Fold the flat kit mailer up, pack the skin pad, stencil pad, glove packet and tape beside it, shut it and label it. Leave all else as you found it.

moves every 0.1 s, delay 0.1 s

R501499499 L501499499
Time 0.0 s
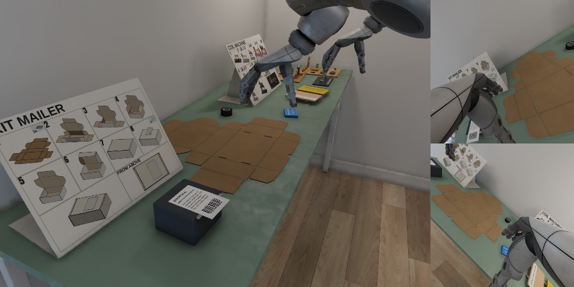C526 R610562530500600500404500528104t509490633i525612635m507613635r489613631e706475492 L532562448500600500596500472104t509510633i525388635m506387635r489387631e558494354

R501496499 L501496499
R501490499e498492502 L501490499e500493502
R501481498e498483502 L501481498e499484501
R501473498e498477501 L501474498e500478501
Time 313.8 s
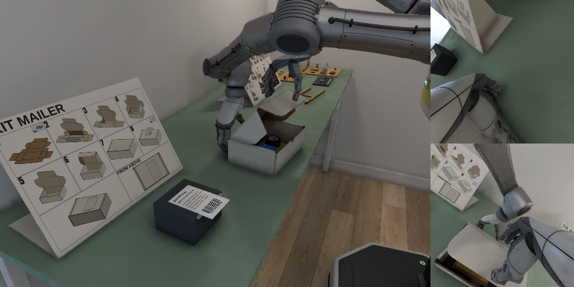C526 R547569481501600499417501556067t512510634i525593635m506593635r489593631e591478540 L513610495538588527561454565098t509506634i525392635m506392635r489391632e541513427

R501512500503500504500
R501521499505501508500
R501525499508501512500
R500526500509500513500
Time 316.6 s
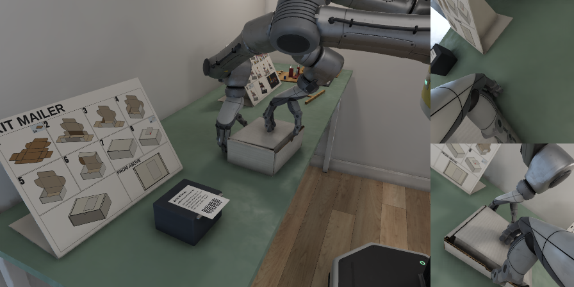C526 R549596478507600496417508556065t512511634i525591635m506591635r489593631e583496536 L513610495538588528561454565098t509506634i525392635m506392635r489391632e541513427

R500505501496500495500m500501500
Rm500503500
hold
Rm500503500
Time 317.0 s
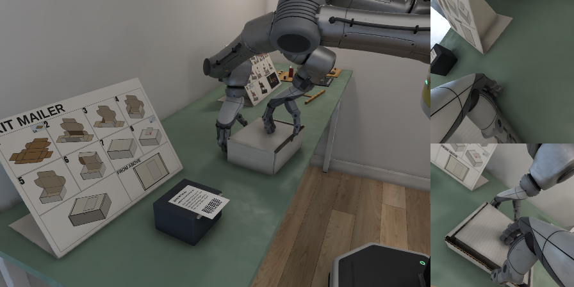C526 R549597478513599491418516555065t512510634i525592635m506590635r489593631e583498539 L514610495538588528561454565098t509506634i525392635m506392635r489391632e541513427

Rm500503500
R502501500i500501501m500503500 L497495500
R502490500m500503501 L486484500t500500499
R501480501499502498500t501503500i500496500m500497500r500497500 L476472495
R499475505499507499500t501505500i500496500m500495500r500495500 L471463481
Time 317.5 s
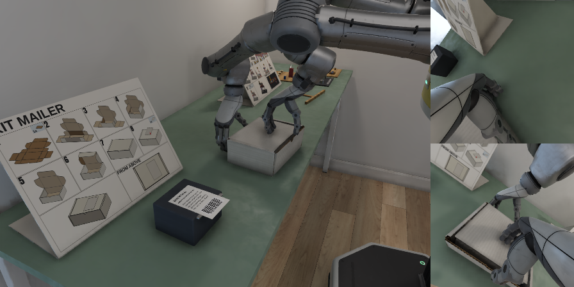C526 R549596478513599491418516555067t512510634i525593636m506593635r489593631e584497540 L511608495538588527561454565098t509506634i525392635m506392635r489391632e541513427

R498477510500514499500t501505500i500496500m500495500r500495500 L471459466
R495483515500523499500t501505500i500495500m500495500r500495500 L472459457t500500501
R492488519500531499500i500495500m500495500r500495500 L478463452501496500500t501495501i500503500m500502500r500502500
R491491522500534500500t501504500i500495500m500495500r500495500e500500501 L488471444503485500500t501491501i500507500m500506500r500505500
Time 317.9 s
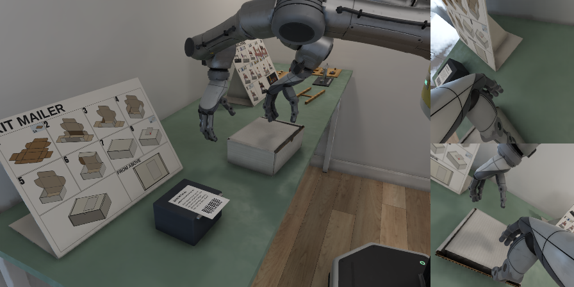C526 R548587481512598487430518569056t513515634i525587636m506587635r489587631e586493542 L499593483538588528561454565098t509506633i525392635m506392635r489391632e540505417

R491491522500535500500i500495500m500495500r500495500e499502500 L498478438506475500500t502489500i500509500m500509500r500508500
R492490521500535500500t501503500i500495500m500495500r500495500e499503501 L506482433507471500500t502490500i500510500m500510500r500510500
R492491521500534500500t500503500i500495500m500495500r500495500e499505502 L509485433507470500500t502491500i500510500m500510500r500510500
R492491522499534500500t501503500i500495500m500495500r500495500 L510487433507470499500t502491500i500510500m500511500r500511500
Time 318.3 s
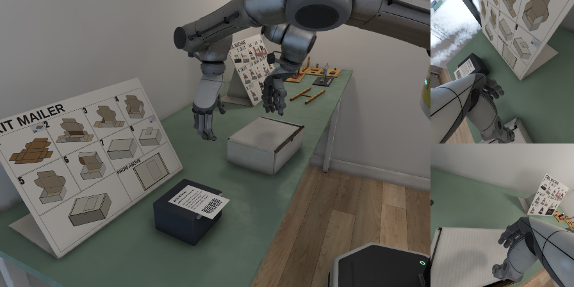C526 R543583490505598482472519594045t513519634i525580636m506580635r489581631e586493543 L496583460527586544540449576076t511494634i525402635m506401635r489400632e543496391

R492491523499534499500t501503500i500495500m500495500r500495500 L510488434507470499500t502490500i500510500m500511500r500511500e523490438
R491490523499535499500t501503500i500495500m500495500r500495500 L511488434507470499500t502491500i500510500m500511500r500511500
R491490522500534500500t501503501i500495500m500495500r500495500 L513490435507470500500t501491500i500511500m500510500r500510500
R492491521500534500500t501503501i500495500m500495500r500495500 L516496436509470501500t501491500i500505500m500505500
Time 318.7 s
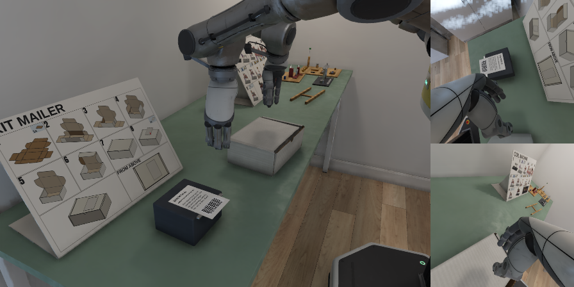C526 R539580499496598480520520596035t514523634i525574636m506574635r489574631e586495545 L499577433504580559506440580050t513482634i525416635m506416636r489414632e553491363

R494493518500529500500t501504500i500495500m500495500r500495500 L519503437510469503500t500498500i500505500m500505500r500505500
R497496511500516500500t501506500i500494500m500495500r500495500 L522510440512470506500t500497500i500504500m500504500r500505500
Rt501506500i500494500m500495500r500495500 L524514444513470508500i500503500m500502500
Rt501505500i500494500m500495500r500495500 L526518445514470509500t500500499m500501500r500501500
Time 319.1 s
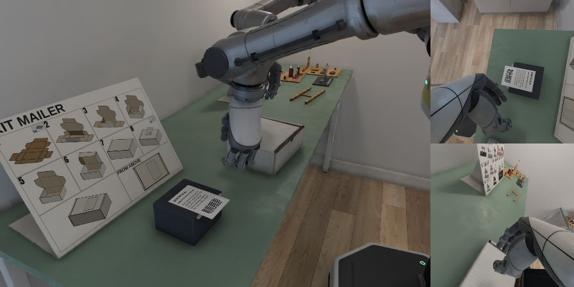C526 R535577506489598483555520581023t515528634i525567636m506567635r489567631e586497547 L504578407472570566477429566036t514476634i525424635m506424636r489423632e571493337

Rt501505500i500494500m500495500r500495500 L527520446514470509500t500499500
Rt501505500i500494500m500495500r500495500 L527521447514471509500t500499500m500501500r500500499
Rt501505500i500494500m500495500r500495500 L521523454513473509500
Rt501505500m500495500r500495500 L508527469512479510500
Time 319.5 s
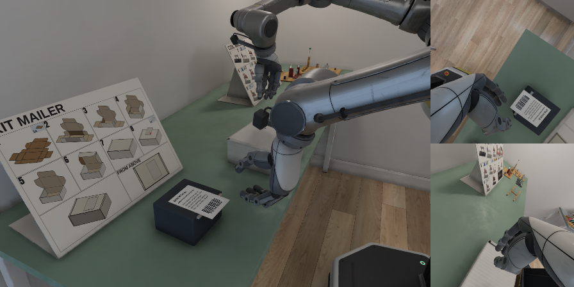C526 R536577506489598483555520581009t516535634i525559636m506561635r489561631e586497547 L513585385437551558466414538033t514474634i525425635m506425635r489424631e595498319

Rt501505500i500497499m500496500r500496500 L493531488510486511500r500500501
Rt501505500 L482534504508493510500
Rt501505500 L480529512506498508500e462510515
Rt501505500 L488516510
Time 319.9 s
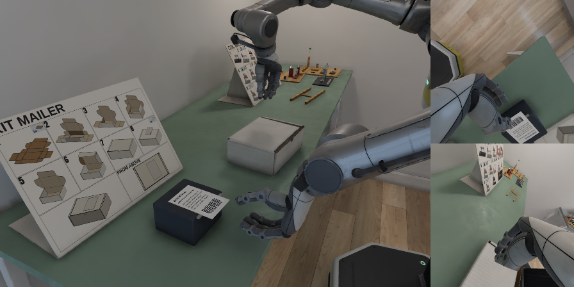C526 R536577506489598483555520581000t517541634i525554635m506555636r489556631e586497547 L511597377418531549473405516032t515474634i525425635m506425635r489424632e595501318

Rt500503499i499498499m500499499
Rt501508497i499495498m500497498
Rt501513495i498492497m500496498
Rt501514495i498492497
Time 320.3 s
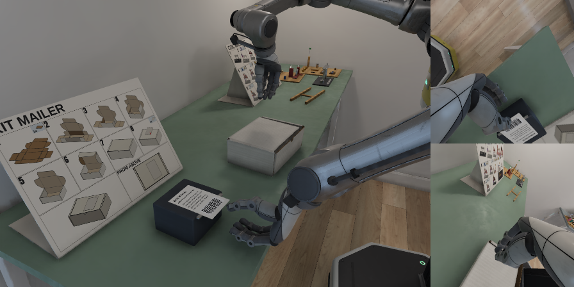C526 R536577506489598483555520581000t517544634i525555635m506554635r489555631e586497547 L508601379417527549476404514032t515474634i525425635m506425635r489424632e590503320

Rt501513495
R501500501500501500500t501512496 L500499503
R501500502t501512496 L500499503
Rt501512496
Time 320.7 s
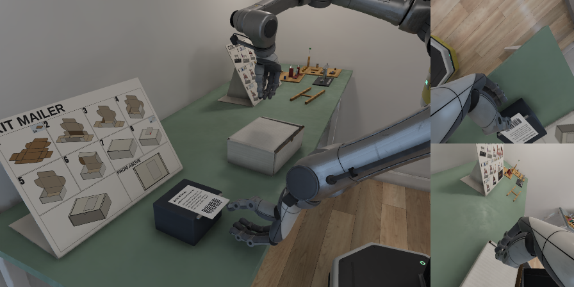C526 R535577506489598483555520581000t518546634i525555635m506553634r489555631e586497547 L507601379418528549476404514032t515474634i525425635m506425635r489424632e590503320

Rt501512495 L501499502
Rt501512495
Rt501512495
Rt501512496 L499500504500500501500t500498500i500503500m500503500r500503500
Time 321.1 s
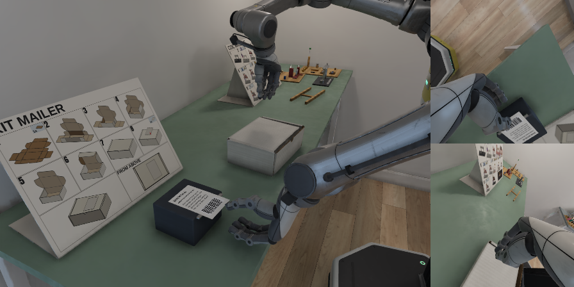C526 R535577506489598483556520581000t518546634i525555635m506553635r489555631e586497547 L507601380418528549476404514032t515474634i525425635m506425635r489424632e589503321

Rt501512496 L494501515501500502500i500502500m500501500
Rt501512496 L488502523502500503500t500501500i500501500r500501500
Rt501512495 L484501522t500501500i500501500m500501500r500501500
Rt501512495 L486500514t500495499i500503499m500502499
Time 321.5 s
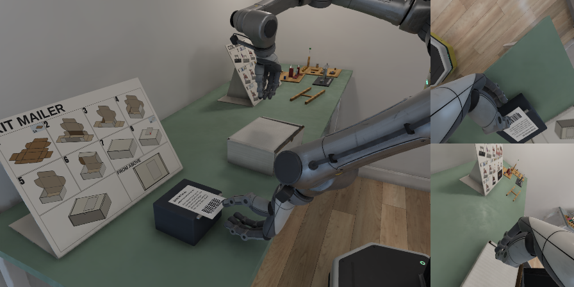C526 R535577506489598483555520581000t518546634i525555635m506553635r489555631e586497547 L504602384417525550479403512029t515473634i525427635m506427635r489427632e585504323

Rt501512495 L493499507t500498500i500501500m500501500
Rt501512496 L499498502500500501500t500497500i500502500m500501500
Rt501512496 Lt500501500i500498500m500499500r500499500
Rt501512496 Lt500499500i500501500m500502500r500503500
